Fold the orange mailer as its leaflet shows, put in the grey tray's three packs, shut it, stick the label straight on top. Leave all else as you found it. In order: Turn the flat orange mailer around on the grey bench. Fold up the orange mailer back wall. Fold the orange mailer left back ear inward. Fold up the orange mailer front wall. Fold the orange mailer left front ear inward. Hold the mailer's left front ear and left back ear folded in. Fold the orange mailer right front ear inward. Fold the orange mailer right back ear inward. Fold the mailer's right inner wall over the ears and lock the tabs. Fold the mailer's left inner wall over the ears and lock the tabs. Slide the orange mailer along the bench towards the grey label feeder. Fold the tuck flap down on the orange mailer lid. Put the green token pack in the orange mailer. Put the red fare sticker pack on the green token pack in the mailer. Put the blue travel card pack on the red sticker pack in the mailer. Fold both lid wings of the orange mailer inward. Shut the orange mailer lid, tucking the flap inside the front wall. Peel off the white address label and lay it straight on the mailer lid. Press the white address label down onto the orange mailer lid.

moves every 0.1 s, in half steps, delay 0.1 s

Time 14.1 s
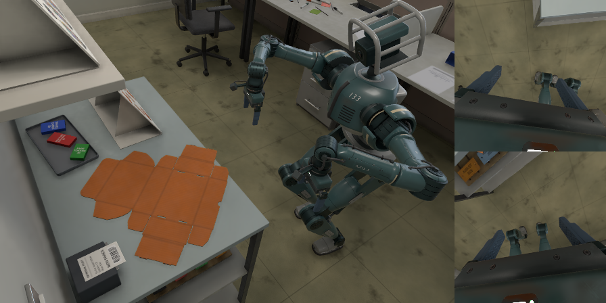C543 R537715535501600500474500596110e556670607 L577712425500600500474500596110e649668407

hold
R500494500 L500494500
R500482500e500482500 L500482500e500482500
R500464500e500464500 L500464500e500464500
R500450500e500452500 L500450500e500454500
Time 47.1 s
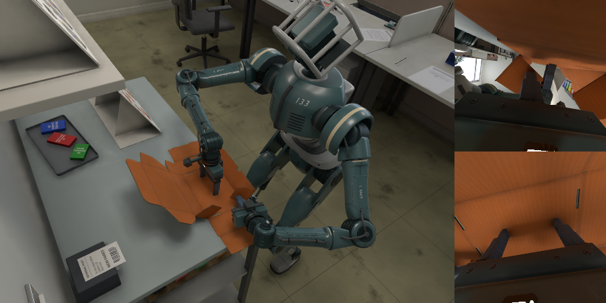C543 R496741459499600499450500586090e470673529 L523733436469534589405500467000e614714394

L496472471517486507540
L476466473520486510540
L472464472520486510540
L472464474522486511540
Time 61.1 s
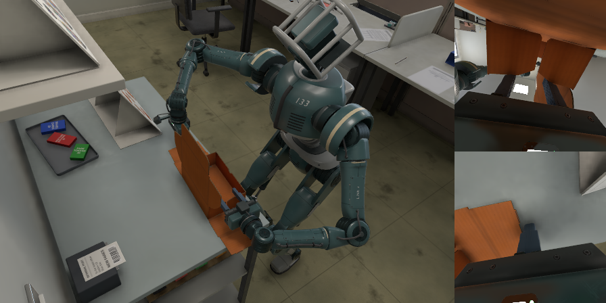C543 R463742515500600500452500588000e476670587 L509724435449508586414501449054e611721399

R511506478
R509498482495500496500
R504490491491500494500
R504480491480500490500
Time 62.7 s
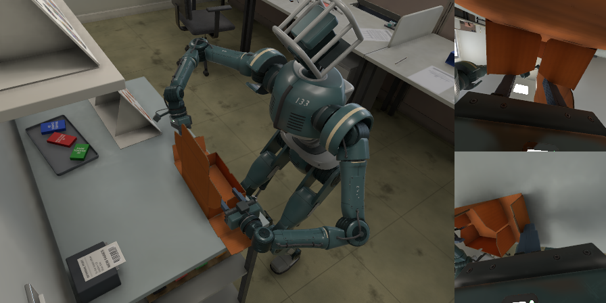C543 R471731498522589461457545578000e479671592 L509724435450508586414501449054e611721399

hold
R500522496500500500500
R500542494
R498552499
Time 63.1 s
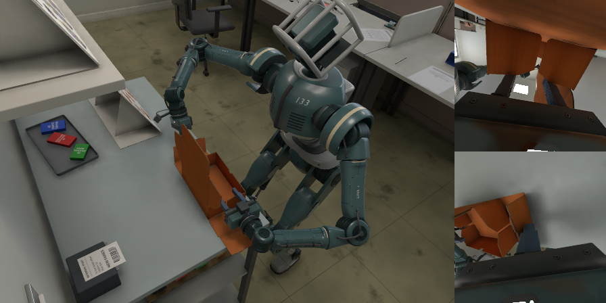C543 R471732498522589460457545578000e479671591 L509724435449508586414501449054e611721399

R497548503
R497532501
R500510496
R502476490505502504500
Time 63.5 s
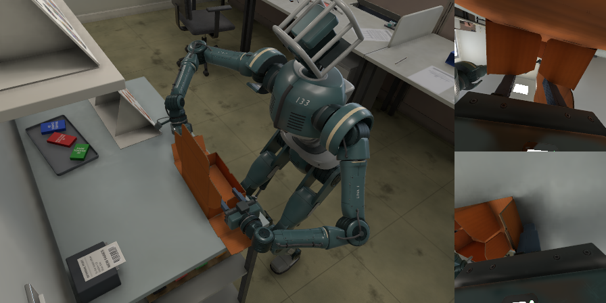C543 R471741498522589460458546578000e478674590 L509724435449508586414501449054e611721399

R506450485509502510500
R508442480511504517500
R513448473509506521500e485472477
R517452462509508527500
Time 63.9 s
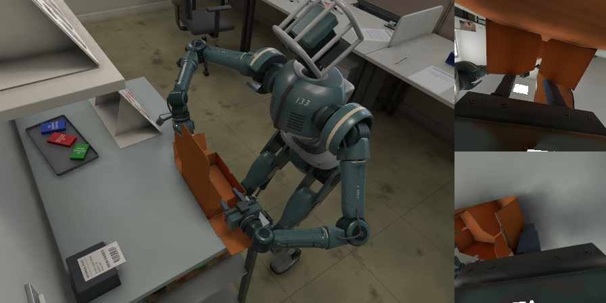C543 R472733496515592464456539581000e477671589 L509724435450508586414501449054e611721399

R524456449510506530500
R532464435511506532500
R537474428513506533520
R532488435515504534500
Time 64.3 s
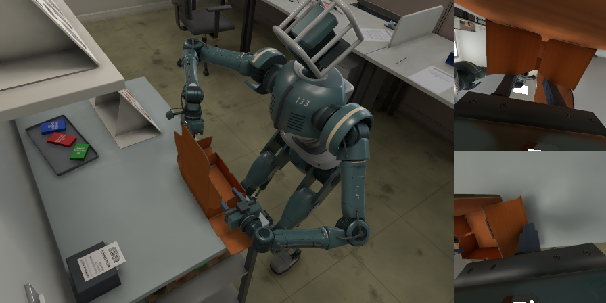C543 R477723487493595471453523585000e472665577 L509724435449508586414501449054e611721399

R524498449514502531500
R514504471509502521500
hold
hold
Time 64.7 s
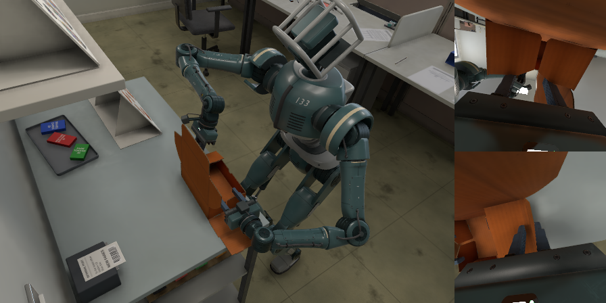C543 R482720477472594479453505588019e467662557 L509724435449508586414501449054e611721399

hold
hold
hold
R497504497499498513540
R497504497498498527540e500490478
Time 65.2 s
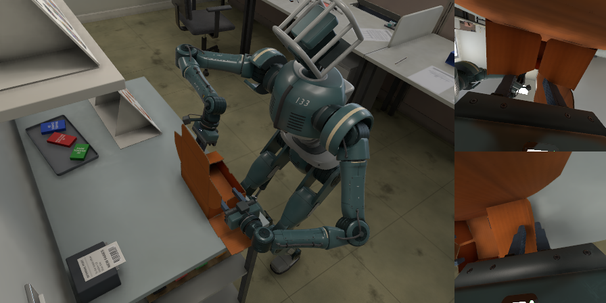C543 R482720477471594479453505588020e467662556 L509724435449508586414501449054e611721399

R498508495494500528540 Le503502503
R500512496491500522540
R499516497493500512540
R499522497499498504537
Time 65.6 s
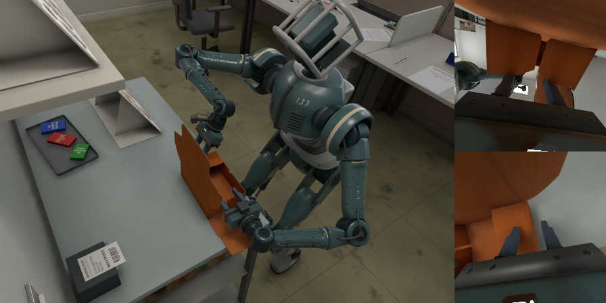C543 R482720476455586475452500588048e467660553 L509724435449508586414501449054e611721399

R499526497
R500532496
R500540496
R499540497501500498488
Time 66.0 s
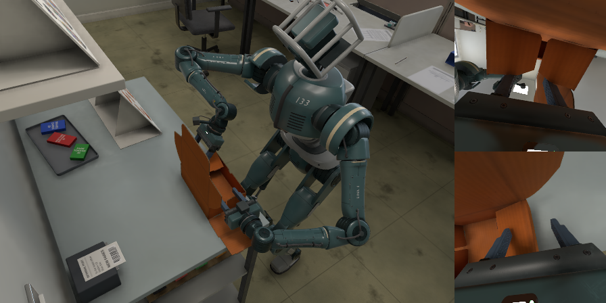C543 R482725476453584474452500588085e467664552 L509724435449508586414501449054e611721399

R496540499
R496536499503500499476
R494532500
R496528500503500499480
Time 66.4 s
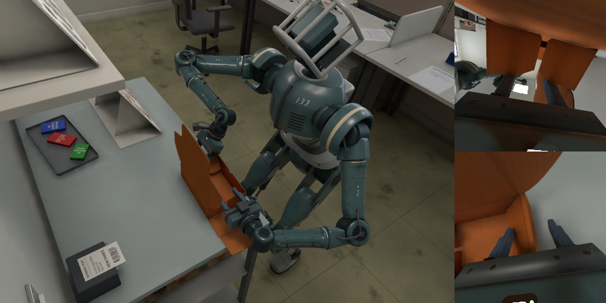C543 R482730476453584473452501588064e467667552 L509724435449508586414501449054e611721399

R496524500
R496522500503500499480
R497518501
R497514501
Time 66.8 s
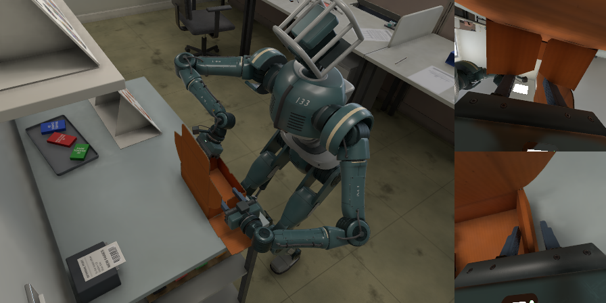C543 R482734476453584473452501588036e467669551 L509724435449508586414502449054e611721399

hold
hold
R497508501503500499479
hold
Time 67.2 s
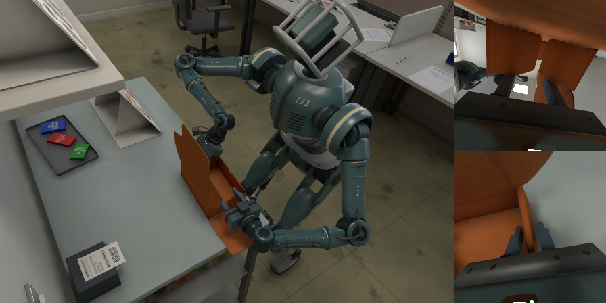C543 R482735476453584473452501588030e467669551 L509724435449508586414502449054e611721399

hold
R497504501
R498504499
hold
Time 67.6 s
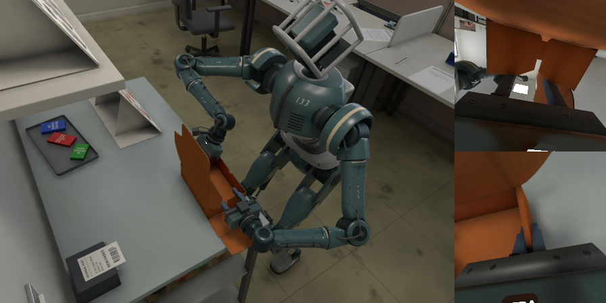C543 R482735476453584474452500588009e467669551 L509724435449508586414502449054e611721399

R498504499501500498497
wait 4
R498508499 L500526500
R498514499 L502516501
R498518499 L504506495
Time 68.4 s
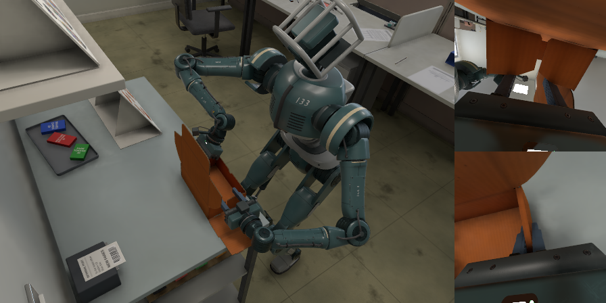C543 R482735476453584474452500588009e467670551 L509724435449508586414502449054e611721399

R498524499 L506496490493502502460
R498528499 L511492483488508504460
R498532499 L511490477480514507460
R498542499 L514494471476520508460
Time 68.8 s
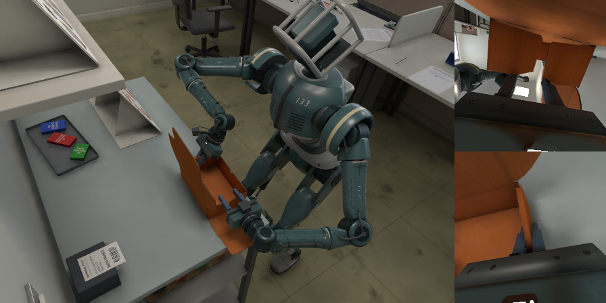C543 R482735476453584474452500588009e467670551 L511723434451512586413499451043e611719397

R498552499 L515496467472522506466
R498560499 L513498466472524506500
R498568499501500496507 L511500466471524508500
R497564501e503526493 L511500466471524508500
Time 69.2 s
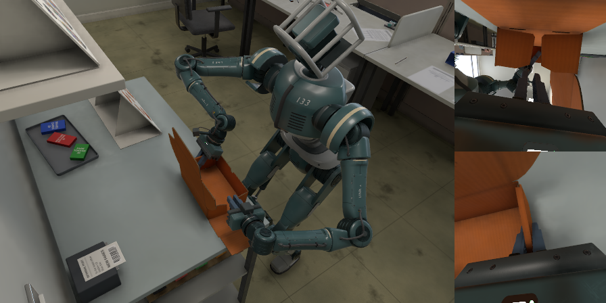C543 R482736476452584474452500588010e467671551 L514721427463526589407486466007e607713393

L513500466472522506500
R493548502 L512504464472522506500
L511506466472524506500
L509506465472524506500
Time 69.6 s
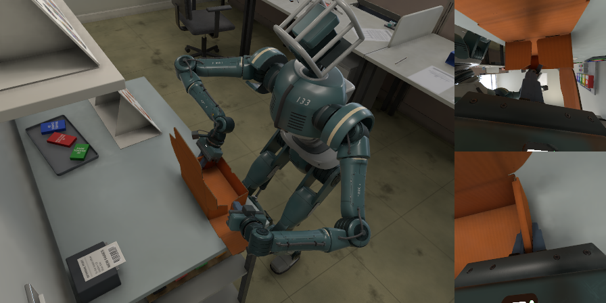C543 R483739476455586475451500587010e467671551 L518721420476543587404475486000e602707389

R491542501 L509508465474522507500
R493534502 L509510465474522507500
R493524502 L511508466471524508500
R493516502 L511508468471524508500
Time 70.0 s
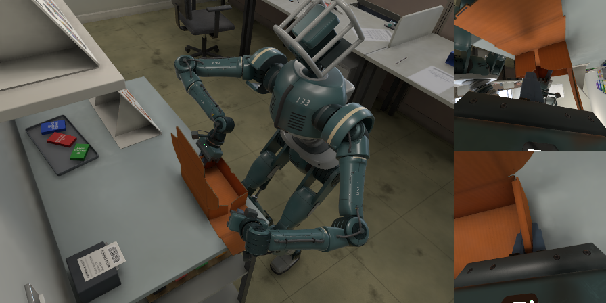C543 R483739476455586475451501587010e467671551 L521722413488559580405470508000e599703387

R494508500 L511508466471522508500
R494506500 L511508466472522506500
L513508466472522506500e499472487
L512508468471522508500e504466484
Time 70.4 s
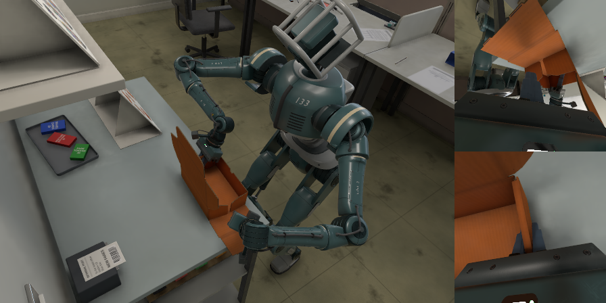C543 R482739476456586475452501588010e467671551 L524724406498575566411469533000e596697384

R494506500 L513508466471524508500e505470487
L512508468471524508500e507470488
L512510468472522506500e509470488
L513510466474522507500e513474490
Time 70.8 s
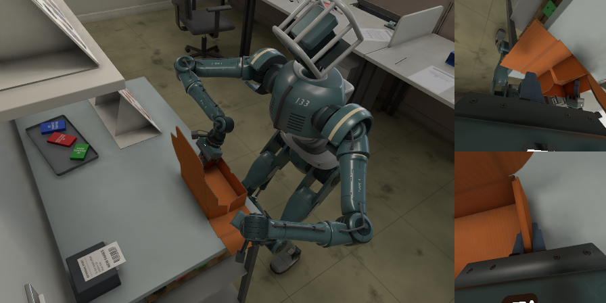C543 R482739476456586475452501588010e467672551 L526725400502586551419472551000e597692382

L512512468473522509500
L512516468471524508500
L512518470471524508500
L510522474472522506500
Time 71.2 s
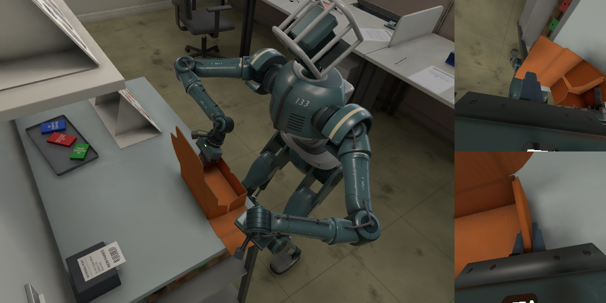C543 R482739476456586475452501588010e467672551 L529727393504595532430480568000e600688381

L508528480471522508500
L504534489473522509500
L503536493474522507500
L499534497479518505500
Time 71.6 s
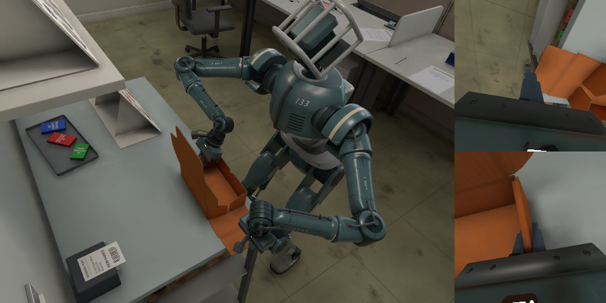C543 R482739476456586475452501588010e467672551 L531733388502599512443491582000e604688380

L498530499485512505500
L500524500492506503500
L500520500
L500512500
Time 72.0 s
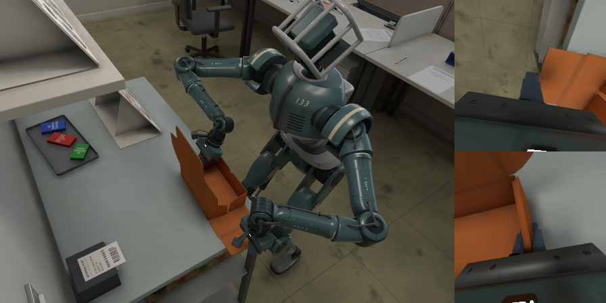C543 R482739476456586475452501588010e467672551 L531739388500600500452500588000e606690381

hold
hold
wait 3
L497500501
hold
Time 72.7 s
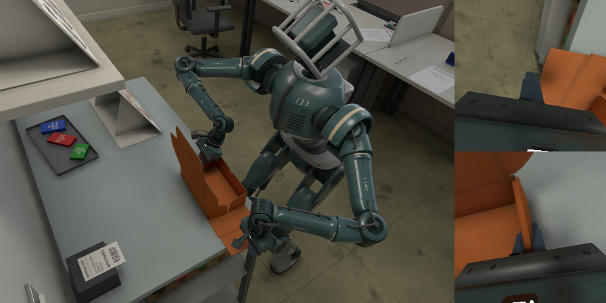C543 R482739476456586475452501588010e467672551 L531740388500600500452500588000e606690381

hold
hold
L499512502
L498522506
L496522509
